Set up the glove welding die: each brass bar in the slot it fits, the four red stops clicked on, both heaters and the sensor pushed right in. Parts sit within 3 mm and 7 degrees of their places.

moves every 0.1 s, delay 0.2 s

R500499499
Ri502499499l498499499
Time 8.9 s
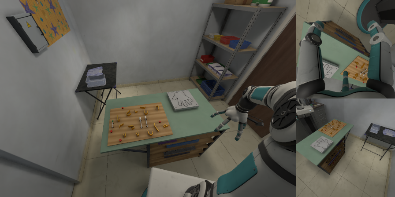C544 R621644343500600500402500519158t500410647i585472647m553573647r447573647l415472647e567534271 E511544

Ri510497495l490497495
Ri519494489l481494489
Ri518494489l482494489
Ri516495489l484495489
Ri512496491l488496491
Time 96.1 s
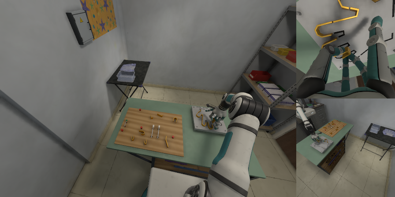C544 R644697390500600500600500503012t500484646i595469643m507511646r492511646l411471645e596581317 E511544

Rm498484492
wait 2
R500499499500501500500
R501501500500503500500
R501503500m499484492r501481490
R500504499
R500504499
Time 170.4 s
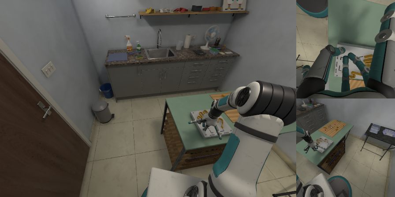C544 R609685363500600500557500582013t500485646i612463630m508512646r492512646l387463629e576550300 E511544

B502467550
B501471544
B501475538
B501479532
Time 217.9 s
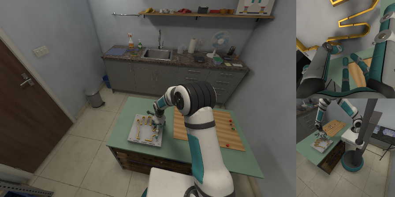C544 R526698376505600501600495509027t500479646i613463629m513518646r487517647l388464630e538557312 E511544

R565499508500507500500
R565499508500507500500
R566499508500506500500
R566499508501506500500
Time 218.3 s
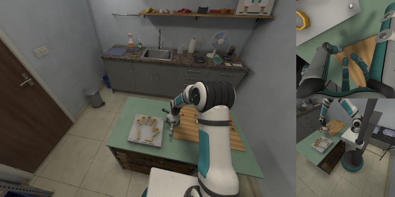C544 R555698380504600500600496499027t500479646i613463629m513518646r487517647l388464629e552557314 E511544

R565499507501506500500
R565499507500506500500
R566499508500506500500
R566499508501506500500
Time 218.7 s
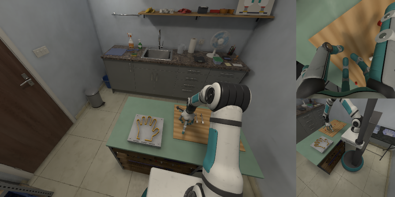C544 R584698384502600500599498489027t500479646i613463629m513518646r487517647l388464629e567561316 E511544

R565499508501506500500
R564499507500506500500
R563499507500506500500
R559499507501506500500
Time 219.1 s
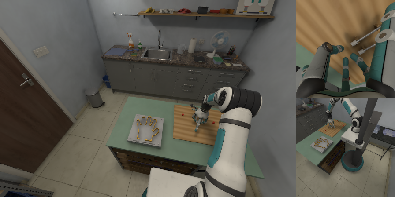C544 R613698388501600500598499480027t500479646i613463629m513518646r487517647l388464629e581569317 E511544

R554499506501505500500
R546499505500504500500
R537500504500504500500
R526504503501503500500
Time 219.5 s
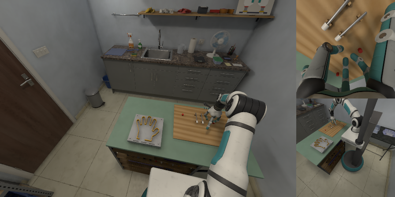C544 R639698391500600500596500471027t500479646i613463629m513518646r487517647l388464629e593580318 E511544

R518509502
R510509501
R505507500500501499500
R501504500
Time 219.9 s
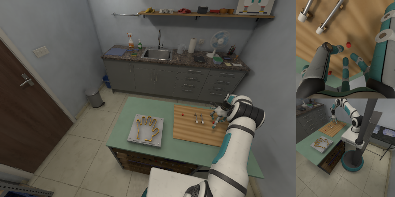C544 R652701393499600500595501467027t500479646i613463629m513518646r487517647l388464629e600591319 E511544

hold
R499499499
hold
hold
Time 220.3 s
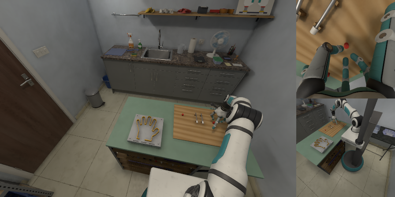C544 R653703394500600500594500467027t500479646i613463629m513518646r487517647l388464629e600594319 E511544

hold
hold
R499499499
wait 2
R499500500
R500502500
R500509500
R500516500
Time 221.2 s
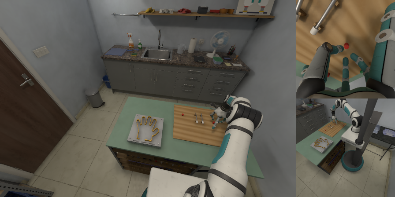C544 R653704394500600500594500467027t500479646i613463629m513518646r487517647l388464629e600593320 E511544

R500519500
R500519500
R500513499
R499507499t500501500m499499500r501499500
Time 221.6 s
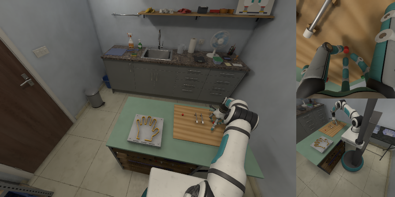C544 R653711394500600500594500467027t500479646i613463629m513518646r487517647l388464629e601599321 E511544

R499502499t500504500m497496500r503496500
R499501499
Rt500504500m497496500r503496500
Rt500504501m497496500r503496500
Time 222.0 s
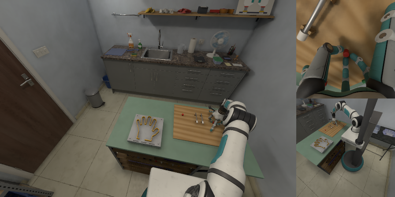C544 R653714394500600500594500467023t500481646i613463629m512516647r489516647l388464629e601602321 E511544

Rt500504501m497496500r503496500
Rt500505500m497496500r503495500
Rt500505497m497496497r503496497l500500501
Rt500515490i497501503m492489491r508489491l502500502
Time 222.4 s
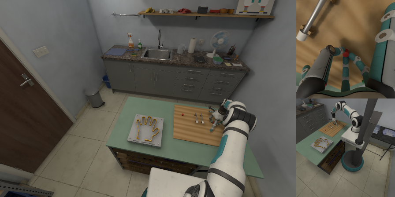C544 R653714394500600500594500467015t500484648i613463629m509513647r491512648l388464629e601602321 E511544

R500499499t500523483i494502505m487482485r513482485l505501505
R500494499t500525482i493503507m486481485r514481484l506502505
R499488499i494502505r513482485l506502505
R498477499t500523484i494502505m487481485l506502505
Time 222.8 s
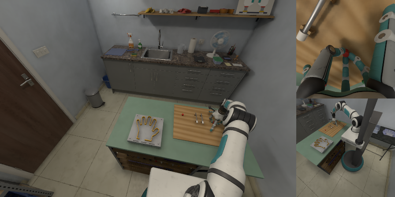C544 R653714394500600500594500467011t500486646i609464633m508512646r492511646l390464631e601602321 E511544

R496469499t500518488i494502505m490485489r510486489l506502505
R486468500t500516490i494502504m491486490r509487491l506502504
R472474502l506502504
R455484504l505502503
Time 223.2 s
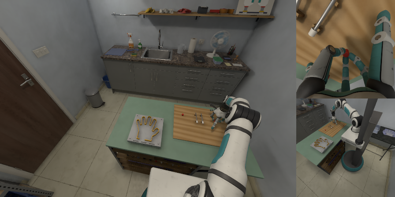C544 R652704394500600500594500467011t500487646i602467638m508512646r492511646l397466637e600595320 E511544

R442494504i496501502l506502504
R434498504i495502503l506502504
R432499505
R432499505i495502503l502501501
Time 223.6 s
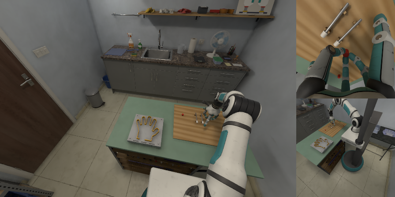C544 R631699396500600500594500467012t500486646i597468641m508512646r492511646l404469642e591582320 E511544

R433499505
R433499505r510488491
R432499504l501500500
R432499505
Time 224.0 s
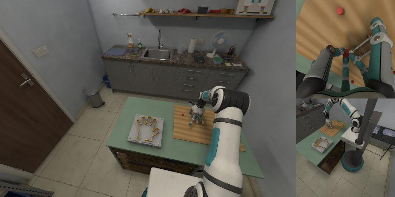C544 R601699398501600500594499467011t500486646i592470644m508512646r492511646l407470644e577573322 E511544

R433499505t500519488m489484488r511486489l502500501
R433499505t500516490i499500500m490486490r509487491l503501501
R433499504t500517489m490485489r510486490
R433499504t500516490m490486490r509487491
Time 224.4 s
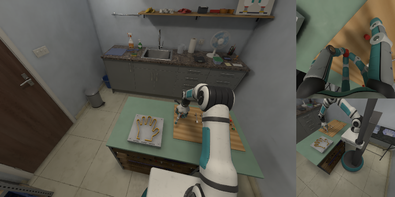C544 R570698401501600500594499467011t500486646i592470644m509512646r493511646l408470644e562570323 E511544

R434499505i498501500
R434499505t500519488m489484488r511486489
R433499504t500516490m490486490r509488491
R433499504
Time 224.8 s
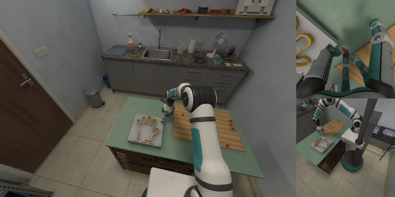C544 R540699403501600500594499467011t500486646i589471645m509512646r492511646l411471645e548570324 E511544

R434499505
R434498505t500517489m490485489r510487490
R436498504t500516490m490486490
R440499504
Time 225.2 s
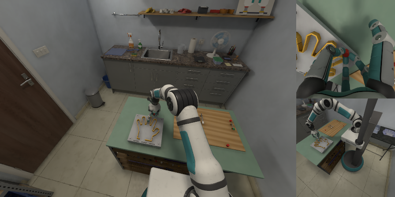C544 R510699406501600500594499467012t500486646i588471645m509512646r492511646l411471645e533575325 E511544

R446499504r509488491
R455499503
R465499501
R476499501
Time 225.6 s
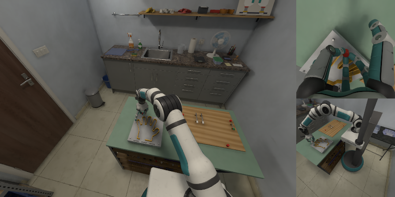C544 R484698408501600500594499467012t500486646i588471645m509512646r492511646l411471645e521584326 E511544

R484498500
R492499500
R496498499
hold
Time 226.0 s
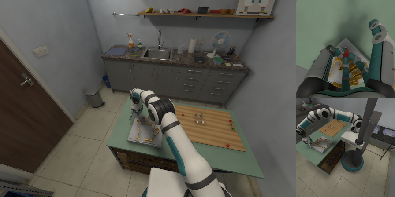C544 R474698408501600500594500467012t500486646i588471645m509512646r492511646l411471645e515591326 E511544

hold
R501499499
hold
hold
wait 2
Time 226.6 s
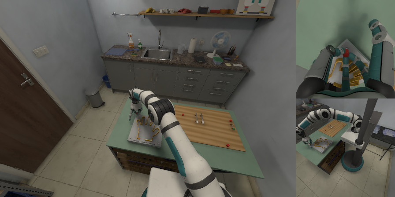C544 R473698409500600500594500467012t500486646i588471645m509512646r492511646l411471645e515591326 E511544

hold
hold
R502498498
hold
hold
R501499499
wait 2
R501501498501500501500
R501503497502500501500
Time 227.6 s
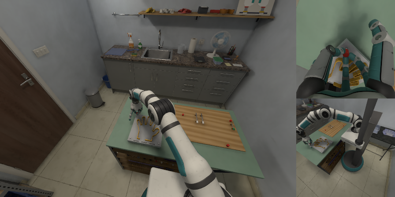C544 R474698408500600500594500467012t500486646i588471645m509512646r492511646l411471645e515591326 E511544

R501504497
R501504498
R501504499
R501503499
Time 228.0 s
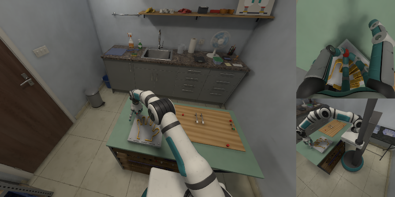C544 R474700408499600502594501467012t500486646i588471645m509512646r492511646l411471645e515590326 E511544

R501502499
R501503498
R501503498
R501504499
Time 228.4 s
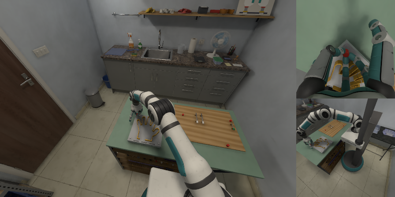C544 R474702408499600502594501467012t500486646i588471645m509512646r492511646l411471645e515591326 E511544

R501505499t501518489m489484488r510486490
R501507498t501520486m488482486r512485488
R501509498t501523484m487481485r513483487
R501511498
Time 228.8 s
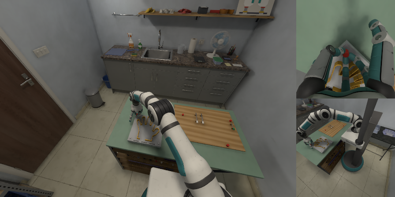C544 R474703409499600502594501467011t500486646i588471645m508511646r493511646l411471645e514592327 E511544

R501513498t501524483r512485488
R501513498m488483488r512484487
R501515498
R501517498
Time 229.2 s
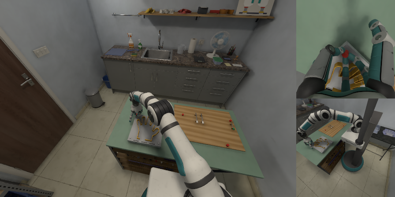C544 R473704409499600502594501467010t500485646i588471645m507510644r493509645l411471645e514594327 E511544

R501516498
R501506499
R502503499
R501501499
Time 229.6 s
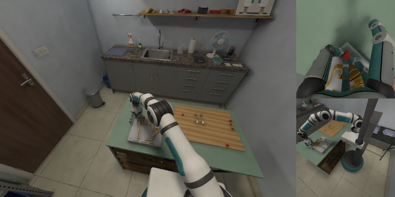C544 R473707409499600502594501467007t500487645i588472645m503512644r495508643l411471645e514595328 E511544

R501499499
R501498499
hold
Rm491481486
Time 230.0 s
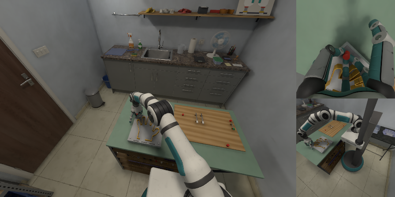C544 R474706408500600502594501467008t500486645i588472645m504512645r495508643l411471645e514594327 E511544

hold
Rt500512491m492484488r509489491
Rt500508495i502499500m495488492r507492494l499500500
Rt500505497i503499499m497491494r505495496l497499499
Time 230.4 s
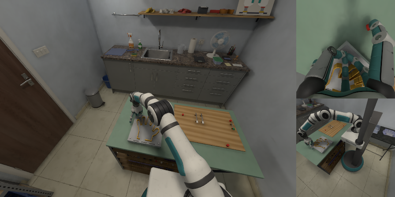C544 R474706408500600502594501467000t500496640i588472645m503509643r495504642l411471645e514594327 E511544

Rt500490507i522493486m505503503r496508505l478493486
Rt500492504i522493485m503500501r498506503l478493485
Rt500495503i516495489m502497500r500504502l485495489
Rt500501499i504499497m500495499r502499500
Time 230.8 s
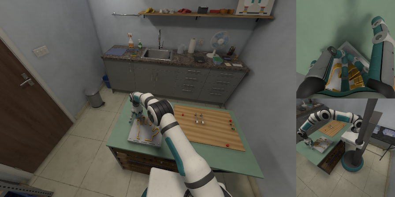C544 R474706408500600502594501467003t500492643i600468639m505511645r493506643l399467639e514594327 E511544

Rt500504498i497501502m498494498r503497499
R500496499i496501503r503497498l499500499
R500494499t500503499i496501503m497494497r503497498l499499499
Rt500503498i497501503m497493496r503497497
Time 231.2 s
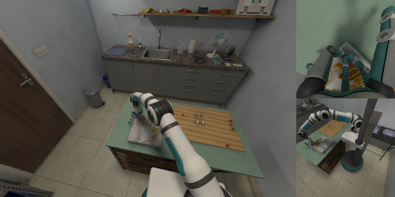C544 R474706408500600502594501467005t500491643i608465633m506511646r494508645l394466635e514594327 E511544

R500497499t500502500i497501503m497494497r502498499l498499499
Rt500498501i498500501m499498499r500501501
R501499499i500500499l498500498
Rt500499501m498498499l499500499
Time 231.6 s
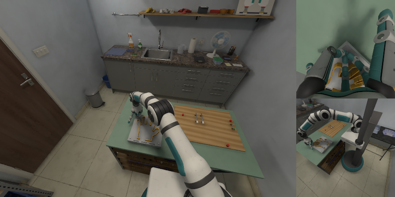C544 R474705408500600502594501467001t500493643i605466636m506509645r494506643l394465635e514593327 E511544

Ri502499498r502501500l501501501
Ri502499499
Rm498497499r502500500l501500501
Rt500501500
hold
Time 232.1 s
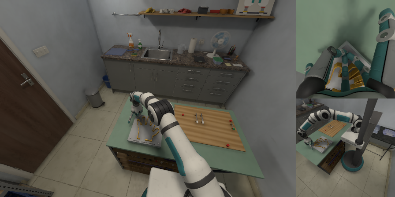C544 R474705408500600502594501467003t500491644i606465635m507509646r494506644l394466635e514593327 E511544

Rm498497498l499500499
Rm497497498r502500499
Rt500501499
Rl501500500
Rl501500500
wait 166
R500495499t500499500i501500499m498498498r501501500l499500500
R501489498t500492502i503499497m502504500r498507502l497499498
R502478498t500486503i506498495m507510501r493513502l495499497
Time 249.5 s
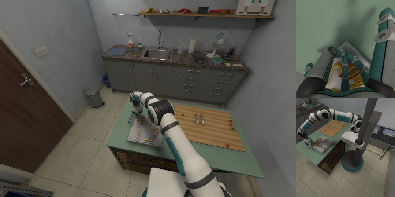C544 R474705408500600502594501467002t500492644i606465635m506508646r494506644l394466634e514593327 E511544

R505469497500499500500t500485502i506498495m508511501r492514502l494498495
R515465494500496500500
R528466490500494500500l498499498
R542474485500491500500
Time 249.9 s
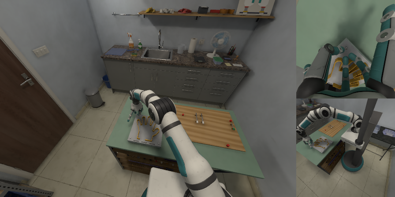C544 R475697408499600502594501467022t500480646i611464630m511515646r489515646l389464631e516587325 E511544

R553483480499487500500
R560491478499486499500m500501500
R562497477499485499500
R562499477499485500500
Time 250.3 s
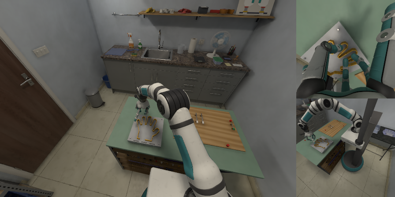C544 R492686402499600502598502481033t500475646i612463629m515520646r485520647l387463629e525570319 E511544

R562499477500486500500
R562499477500485499500
R562499477499485499500
R562499478499485499500
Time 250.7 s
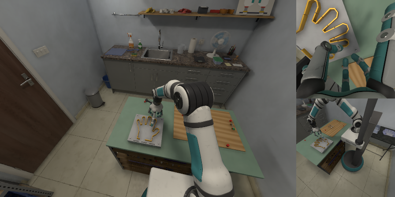C544 R519685392498600502600502504033t500475646i612463629m514520646r485520647l387463629e538558314 E511544

R562499478500485499500
R562499477500485499500
R562499477499485499500
R562499477499486499500
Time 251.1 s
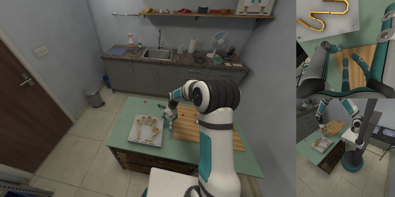C544 R546685383499600501596501527033t500475646i612463629m514520646r485520647l387463629e550552308 E511544

R562499477500486499500
R560499478500485499500
R558499478500486499500
R554499480500487499500
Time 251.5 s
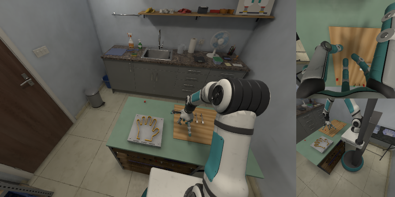C544 R574685373499600501588501548033t500475646i612463629m514520646r485520647l387463629e562548304 E511544

R548499482499488499500
R540499486499491499500
R531499489500493499500
R522499491500495499500
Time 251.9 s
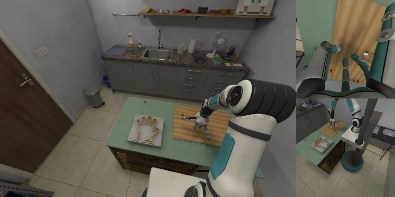C544 R597685365499600500576500565033t500475646i612463629m514520646r485520647l387463629e571548300 E511544

R514499494500496500500
R508499497
R504500498
R501500499500500499500
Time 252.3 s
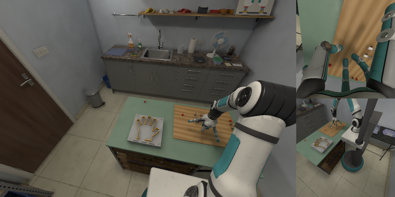C544 R608685361499600500570500571033t500475646i612463629m514520646r485520647l387463629e576548299 E511544

hold
hold
hold
hold
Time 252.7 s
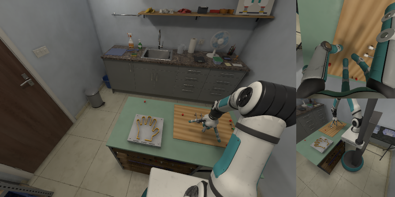C544 R609685361500600500570500572033t500475646i612463629m514520646r485520647l387463629e576549299 E511544

hold
R499499499
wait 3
B500501500
B500506500
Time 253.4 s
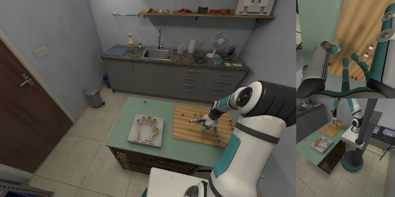C544 R609685361500600500570500572033t500475646i612463629m514520646r485520647l387463629e576549299 E511544

B499512500
B498518500
R498499499 B498524500
B497531499
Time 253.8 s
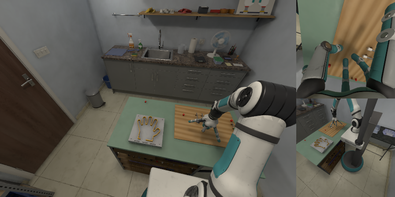C544 R608685361500600500570500572033t500475646i612463629m514520646r485520647l387463629e577549298 E511544

B497536499
B496541500
B496545500
B496550499
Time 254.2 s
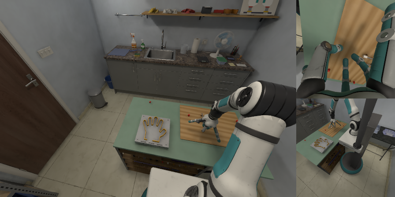C544 R608685361500600500570500572033t500475646i612463629m514520646r485520647l387463629e578549298 E511544

B495554499
B495557500
B495560500
B494562499
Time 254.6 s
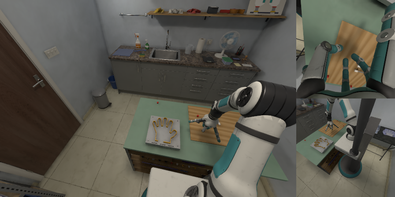C544 R608685361500600500570500572033t500475646i612463629m514520646r485520647l387463629e579549298 E511544

B494564499
B494566500
B494566500
B494566499
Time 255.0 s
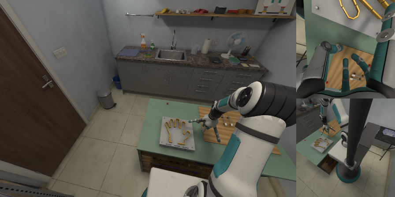C544 R609685361500600500570500572033t500475646i612463629m514520646r485520647l387463629e580549298 E511544

B494565499
B495564499
B495563500
B495560500
